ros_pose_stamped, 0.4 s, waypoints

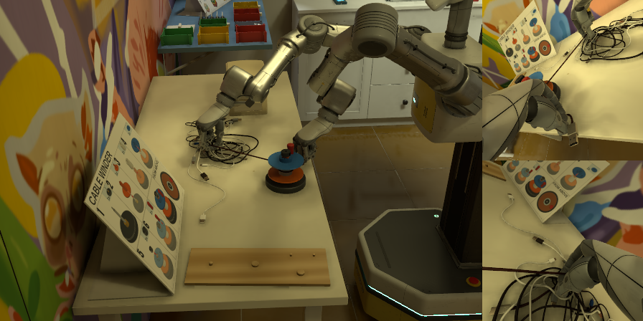R 814 92 34, 0 0 -100, 87 50 0, 0, tips 19 47 122, 20 56 124, 7 48 68, -11 47 60. L 525 165 18, 1 0 -100, -87 -50 -1, 0, tips 19 -49 123, 19 -61 124, 7 -49 68, -11 -46 60. Base. Camera 707 1554 838, 1 -86 -50, -100 1 -3
right_pose: {position: {x: 0.8135, y: 0.0916, z: 0.0338}, orientation: {x: -0.502, y: -0.865, z: -0.001, w: 0.000}}
right_gripper: {position: 0.0000}
right_thumb: {thumb_x: 0.0191, thumb_y: 0.0470, thumb_z: 0.1222}
right_index: {index_x: 0.0196, index_y: 0.0560, index_z: 0.1240}
right_middle: {middle_x: 0.0069, middle_y: 0.0483, middle_z: 0.0680}
right_ring: {ring_x: -0.0111, ring_y: 0.0470, ring_z: 0.0600}
left_pose: {position: {x: 0.5246, y: 0.1648, z: 0.0176}, orientation: {x: -0.866, y: 0.501, z: -0.007, w: 0.003}}
left_gripper: {position: 0.0000}
left_thumb: {thumb_x: 0.0192, thumb_y: -0.0485, thumb_z: 0.1234}
left_index: {index_x: 0.0189, index_y: -0.0609, index_z: 0.1242}
left_middle: {middle_x: 0.0069, middle_y: -0.0485, middle_z: 0.0677}
left_ring: {ring_x: -0.0109, ring_y: -0.0462, ring_z: 0.0602}
base: {forward: 0.0000, left: 0.0000, turn_left: 0.000}

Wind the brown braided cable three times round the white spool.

right_pose: {position: {x: 0.8088, y: 0.0952, z: 0.0306}, orientation: {x: -0.503, y: -0.864, z: -0.001, w: 0.000}}
right_thumb: {thumb_x: 0.0191, thumb_y: 0.0515, thumb_z: 0.1167}
right_index: {index_x: 0.0216, index_y: 0.0510, index_z: 0.1165}
right_middle: {middle_x: 0.0069, middle_y: 0.0468, middle_z: 0.0710}
right_ring: {ring_x: -0.0111, ring_y: 0.0450, ring_z: 0.0645}
left_pose: {position: {x: 0.5236, y: 0.1644, z: 0.0177}, orientation: {x: -0.866, y: 0.501, z: -0.004, w: -0.002}}
left_gripper: {position: 0.0002}
left_thumb: {thumb_x: 0.0197, thumb_y: -0.0585, thumb_z: 0.1144}
left_index: {index_x: 0.0214, index_y: -0.0484, index_z: 0.1152}
left_middle: {middle_x: 0.0069, middle_y: -0.0475, middle_z: 0.0722}
left_ring: {ring_x: -0.0109, ring_y: -0.0457, ring_z: 0.0642}
